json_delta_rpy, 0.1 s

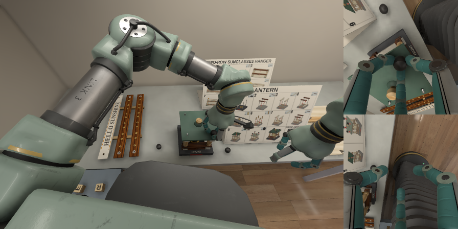R 319 -352 999, -1 0 -100, -99 13 1, 53, tips 0 -35 147, 30 17 147, -30 17 147. L 399 -125 974, -1 0 -100, -99 -12 1, 20, tips 0 18 146, 16 -11 147, -14 -8 146. Base. Head 8 50. Camera 101 7 1429, 63 9 -77, 14 -99 0

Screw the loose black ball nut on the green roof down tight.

{"left": {"position": {"x": -0.7, "y": 0.2, "z": 0.1}, "rotation": {"roll": 0.1, "pitch": -0.5, "yaw": -1.9}, "grip": 0.04, "thumb": {"thumb_x": 0.0, "thumb_y": -1.1, "thumb_z": -0.9}, "index": {"index_x": 0.3, "index_y": 1.4, "index_z": 0.0}, "middle": {"middle_x": -1.0, "middle_y": 0.7, "middle_z": 1.0}}}
